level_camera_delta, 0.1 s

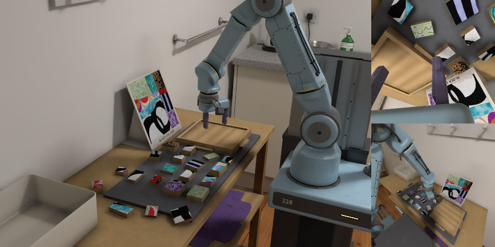R 92 606 1501, 0 100 1, -83 0 -56, 72. Camera 757, 1 37 93, 100 -3 0

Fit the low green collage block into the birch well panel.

R502503500499497500500
